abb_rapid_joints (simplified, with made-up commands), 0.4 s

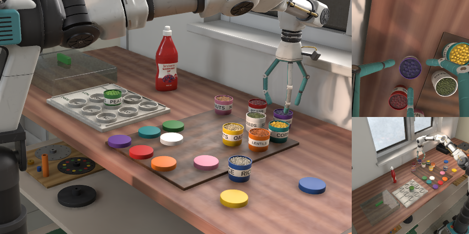R joints 46 106 -90 44 -49 71 20, 127 -897 1008, 0 0 -100, 0 100 0, 82, tips 0 -47 199, 41 24 200, -41 24 200. Torso joints 457. Base. Camera -1166 133 1603, 83 -42 -37, -44 -90 2
MoveAbsJ [45.8,106.1,-90.0,43.5,-49.0,70.7,20.4], v10, fine, tool0;
g_MoveTo 81.8;
Set_thumb [0.0,-46.9,199.4];
Set_index [40.9,23.9,199.9];
Set_middle [-41.1,23.9,199.9];
Set_torso [457.1];
Set_base [0.0,0.0,0.0];

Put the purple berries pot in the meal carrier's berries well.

MoveAbsJ [46.9,104.0,-95.3,42.8,-45.7,67.4,19.4], v80, fine, tool0;
g_MoveTo 70.3;
Set_thumb [0.0,-40.2,199.4];
Set_index [35.7,20.3,199.4];
Set_middle [-36.0,20.8,199.4];
Set_base [0.0,-0.2,0.0];
